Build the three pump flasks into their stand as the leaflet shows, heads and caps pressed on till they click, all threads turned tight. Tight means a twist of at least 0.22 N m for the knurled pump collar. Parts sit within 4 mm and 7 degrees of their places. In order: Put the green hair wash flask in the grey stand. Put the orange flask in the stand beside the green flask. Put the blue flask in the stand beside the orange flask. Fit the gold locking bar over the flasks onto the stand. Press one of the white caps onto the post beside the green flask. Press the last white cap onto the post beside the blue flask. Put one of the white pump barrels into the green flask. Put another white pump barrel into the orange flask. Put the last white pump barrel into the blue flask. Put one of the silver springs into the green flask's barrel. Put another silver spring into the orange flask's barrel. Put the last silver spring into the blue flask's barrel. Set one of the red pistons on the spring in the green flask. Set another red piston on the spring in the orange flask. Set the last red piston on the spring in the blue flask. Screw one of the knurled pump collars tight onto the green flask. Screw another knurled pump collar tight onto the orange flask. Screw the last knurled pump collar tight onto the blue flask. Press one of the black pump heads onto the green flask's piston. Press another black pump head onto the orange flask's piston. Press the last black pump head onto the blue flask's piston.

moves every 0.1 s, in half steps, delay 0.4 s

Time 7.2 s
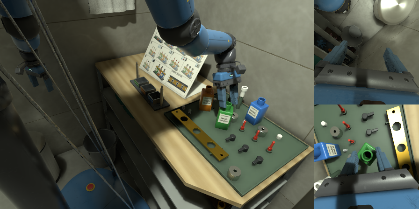C538 R571614397518590460410499457046e512531365 L353640459500600500408500539094e396544403

hold
hold
hold
hold
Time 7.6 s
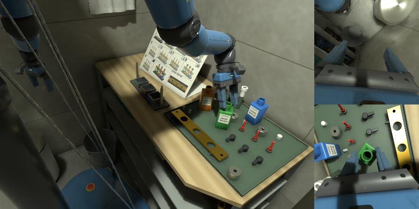C538 R571614397519590461410500457043e511531365 L353640459500600500408500539094e396544403

hold
hold
R497474501
R493446505499496502500
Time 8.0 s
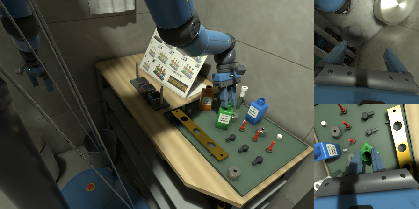C538 R571614397519590461410500457027e511531365 L353640459500600500408500539094e396544403

R481422517499484502500
R466406531500472500500
R452402544500462500500
R445408552498454499500
